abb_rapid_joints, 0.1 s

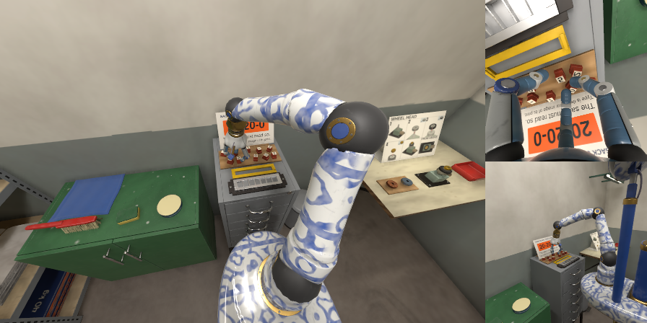R joints 42 26 66 104 -32 56 -4, 526 77 95, 21 2 -98, 75 64 17, 30, tips 0 -39 147, 13 8 147, -13 8 147. Torso joints 591. Base. Head -10 48. Camera 18 137 604, 66 -12 -74, -18 -98 0
MoveAbsJ [41.5,26.2,65.8,103.9,-32.4,56.3,-4.3], vmax, fine, tool0;
g_MoveTo 30.3;
Set_thumb [0.0,-39.3,146.7];
Set_index [13.0,7.6,146.5];
Set_middle [-13.1,7.6,146.6];
Set_torso [591.0];
Set_base [0.0,0.0,0.0];
Set_head [-10.3,47.6];

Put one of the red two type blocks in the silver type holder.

MoveAbsJ [39.6,25.0,65.0,104.3,-34.2,54.2,-1.9], vmax, fine, tool0;
g_MoveTo 30.8;
Set_thumb [0.0,-39.1,146.6];
Set_index [13.1,7.2,146.7];
Set_middle [-13.2,7.3,146.7];
